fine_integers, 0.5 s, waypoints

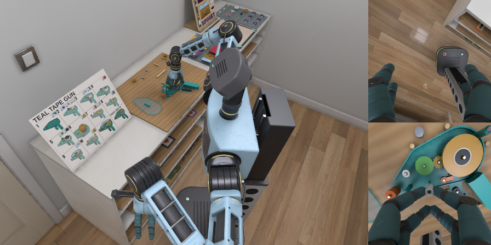R 263 -530 64, 0 0 -100, -82 -57 1, 8, tips 18 -12 130, 19 12 130, -19 7 130, -19 -4 130. L 302 329 297, 0 0 -100, 0 -100 0, 112, tips 19 66 131, 19 -66 131, -19 -66 131, -19 66 131. Base. Camera 227 640 1064, -2 -66 -75, -100 -3 6
26278,-52975,6449,27805,-14504,-5,790,1848,-1240,13016,1857,1170,13027,-1857,673,13020,-1857,-433,13043,30238,32925,29725,-31412,-8,27,11170,1857,6610,13105,1857,-6606,13105,-1857,-6606,13105,-1857,6613,13102,0,0,0

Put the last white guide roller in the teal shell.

26220,-53071,5470,27800,-14512,-6,0,1848,-368,12681,1857,-157,12445,-1857,-591,12362,-1857,978,12286,30236,32934,29723,-31416,-9,33,11170,1857,6610,13105,1857,-6606,13105,-1857,-6606,13105,-1857,6613,13102,-5,-12,0
